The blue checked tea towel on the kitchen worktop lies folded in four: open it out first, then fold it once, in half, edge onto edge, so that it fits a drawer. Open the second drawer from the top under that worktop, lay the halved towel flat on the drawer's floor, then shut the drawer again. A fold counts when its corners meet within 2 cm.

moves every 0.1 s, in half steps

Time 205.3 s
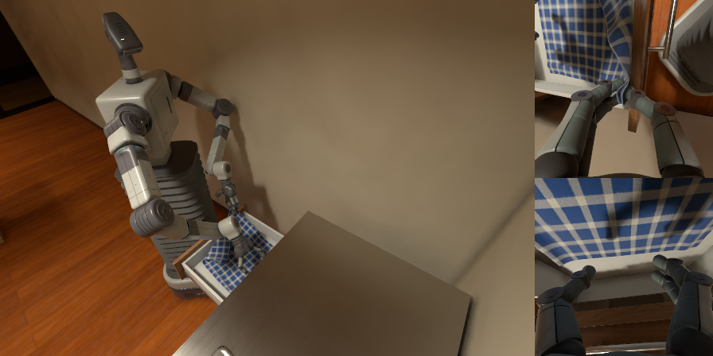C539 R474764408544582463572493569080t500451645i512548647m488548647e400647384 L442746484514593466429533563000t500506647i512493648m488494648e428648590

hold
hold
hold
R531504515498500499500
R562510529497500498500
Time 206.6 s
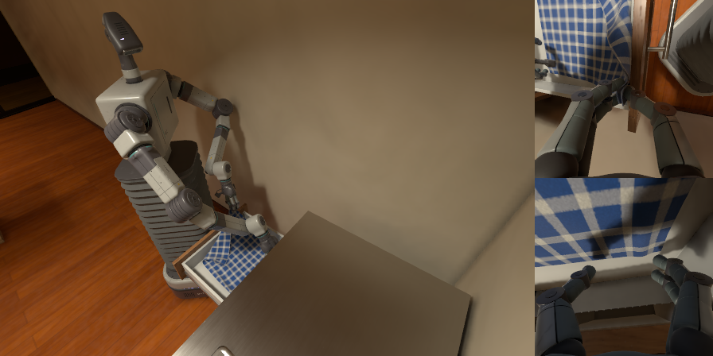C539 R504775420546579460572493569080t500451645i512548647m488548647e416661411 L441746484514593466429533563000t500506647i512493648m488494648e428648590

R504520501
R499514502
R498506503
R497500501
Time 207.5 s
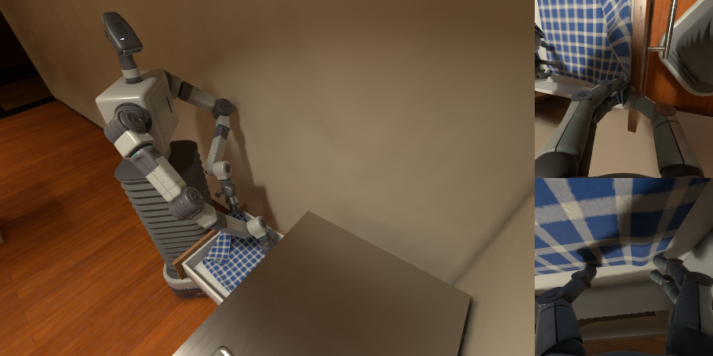C539 R504778419547578460572492569076t500453645i512547647m488544647e416664415 L441746484514593466429533563000t500506647i512493648m488494648e428648590

R493500496t500503500i500495500m500497500
R493500496501502498500t500503500i500495500
R492500495t500500501i500499500
Rt500505500i500497500m500496500
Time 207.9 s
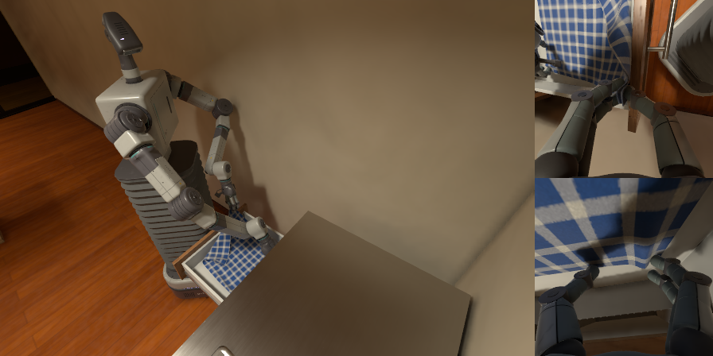C539 R503778419547578460573491568069t500457645i512544647m488542647e415664414 L441746484514593466429533563000t500506647i512493648m488494648e428648590

R494498498t500509499i500493499m500492499
R496486499t500511499i500491500m500490499
R497470501i500492500
R500460500i500494500m500495500
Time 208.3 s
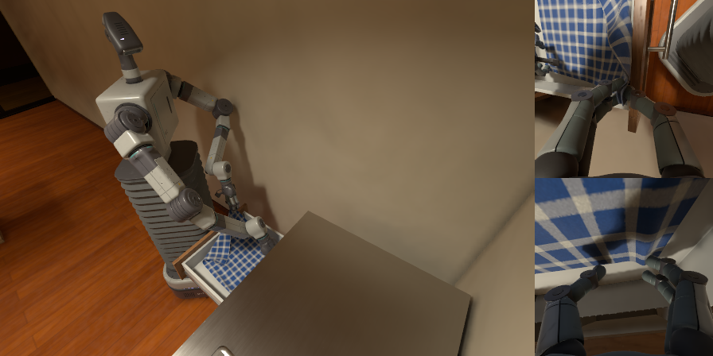C539 R503776418547578460573491568051t500467645i512537646m488533646e415662411 L441746484514593466429533563000t500506647i512493648m488494648e428648590

R494460498t500491501i500504500m500508501
R472472491
R470484487
Ri500503500
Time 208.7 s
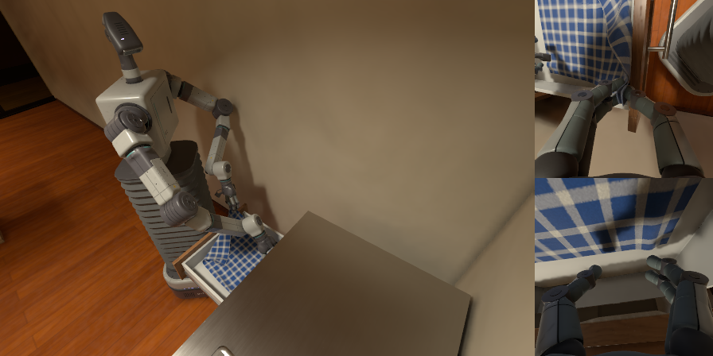C539 R499771417547578460573491568063t500459646i512539646m488539647e412659404 L441746484514593466429533563000t500506647i512493648m488494648e428648590

R497496501500500500500
hold
hold
R469494489500502500500 L505498496
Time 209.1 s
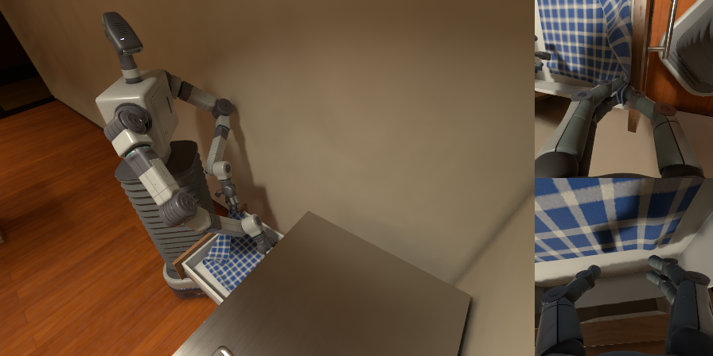C539 R499771417547579460573491568065t500458646i512541646m488540647e412659403 L441746484514593466429533563000t500506647i512493648m488494648e428648590

R436494477502504501500 L510500488502500501500
R418496468502506501500 L514500483
R422496470502506501500 L513500484
R430504471502506501500 L515502488503500499500
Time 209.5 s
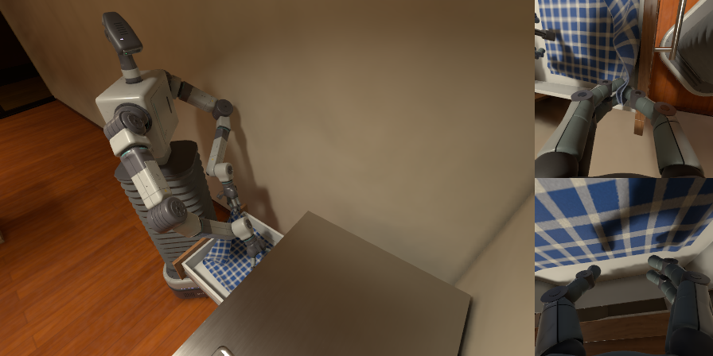C539 R485771411545579459575491565065t500458646i512541646m488540647e405656394 L444746481514593467429532563000t500506647i512493648m488494648e429648586

R438512474 L515504488504500501500
R449518476500504500500e484496487 L514504490506500502500
R463520480 L510502492
R477520485 L506500494502500501500
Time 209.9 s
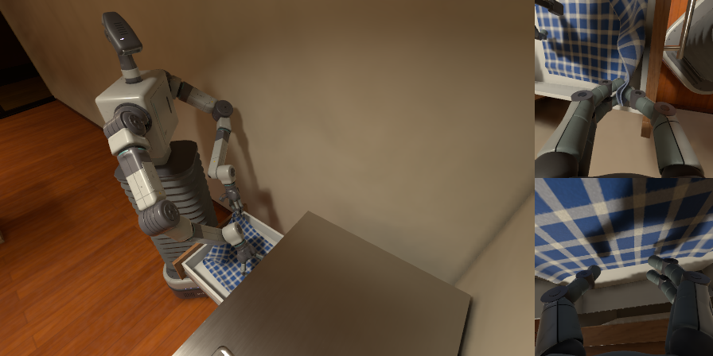C539 R475774406544580458577491563065t500458646i512541646m488540647e401655391 L447747479513595470429530564000t500506647i512493648m488494648e430647581

R483520493 L504502498502500501500
R491516499 L501500498
R497514501
hold
